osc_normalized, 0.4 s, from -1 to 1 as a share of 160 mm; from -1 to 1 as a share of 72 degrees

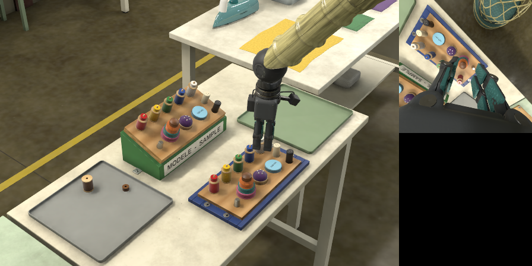R 554 -275 228, 1 -1 -100, 9 100 -1, 39. Base. Camera 578 1019 1204, 9 -80 -60, -99 -11 0

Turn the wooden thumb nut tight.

[-0.119, 0.007, 0.088, 0.004, 0.004, 0.030, -0.43, 0.000, 0.000, 0.000]
